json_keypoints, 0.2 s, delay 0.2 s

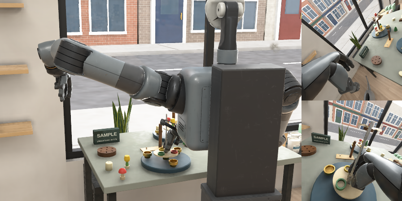R 428 107 71, 21 33 -92, 95 -29 12, 9, tips 17 34 123, 25 61 123, 6 58 124, -14 43 56. L 458 528 312, 1 0 -100, -96 27 -1, 48, tips 17 -15 124, 26 -79 125, 6 -79 125, -13 -40 67. Base. Camera -1096 447 670, 96 -17 -24, -17 -98 1
{"right": {"points": [402.1, 67.0, 181.7, 413.6, 110.7, 69.6, 441.5, 102.4, 73.0], "thumb": [16.6, 33.7, 122.5], "index": [24.8, 61.1, 123.1], "middle": [5.6, 57.8, 124.1], "ring": [-13.5, 42.6, 56.4]}, "left": {"points": [457.4, 528.7, 432.4, 425.4, 537.5, 312.2, 490.7, 519.4, 312.5], "thumb": [17.0, -14.7, 123.7], "index": [26.4, -78.9, 125.0], "middle": [5.6, -79.2, 125.1], "ring": [-13.1, -40.3, 66.7]}, "base": [0.0, 0.0, 0.000]}

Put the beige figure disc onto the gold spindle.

{"right": {"points": [402.5, 67.6, 181.2, 410.6, 112.1, 68.6, 444.2, 102.1, 72.6], "thumb": [16.4, 30.4, 122.7], "index": [24.9, 64.4, 123.3], "middle": [5.6, 61.5, 124.1], "ring": [-13.3, 41.9, 57.1]}, "left": {"points": [458.3, 528.2, 432.1, 426.2, 537.0, 311.9, 491.6, 518.8, 312.3], "thumb": [16.6, -14.7, 123.7], "index": [26.8, -79.2, 124.9], "middle": [5.6, -79.7, 125.0], "ring": [-13.2, -40.5, 66.5]}}
